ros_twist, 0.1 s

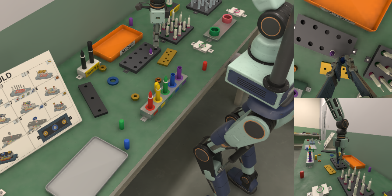R 515 94 66, 1 1 -100, 71 -70 0, 13. Base. Camera -388 1126 1051, 48 -52 -70, -73 -68 1

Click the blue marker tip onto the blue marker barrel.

twist: {linear: {x: -0.073, y: 0.050, z: 0.128}, angular: {x: 0.00, y: 0.00, z: 0.00}}
gripper: {position: 0.007}
cmd_vel: {linear: {x: 0.000, y: 0.000}, angular: {z: 0.00}}
